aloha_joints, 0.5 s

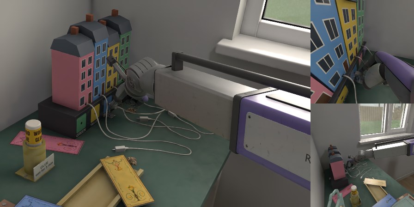R joints 27 79 217 -22 -37 83, 793 -405 42, 56 11 -82, 9 -99 -7, 0, tips 16 37 121, 16 59 122, 7 32 70, -8 29 64, -17 31 57. Torso joints 641. Base. Camera 268 383 551, 40 -79 -46, -86 -50 11
[0.480, 1.382, 0.217, -0.381, -0.644, 1.450, 0.00, 0.016, 0.037, 0.121, 0.016, 0.059, 0.122, 0.007, 0.032, 0.070, -0.008, 0.029, 0.064, -0.017, 0.031, 0.057, 0.641, 0.000, 0.000, 0.000]

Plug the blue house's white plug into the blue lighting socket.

[0.438, 1.383, 0.230, -0.533, -0.721, 1.686, 0.00, 0.024, 0.079, 0.093, 0.026, 0.015, 0.095, 0.007, 0.032, 0.070, -0.009, 0.029, 0.063, -0.016, 0.031, 0.058, 0.641, 0.000, 0.000, 0.000]
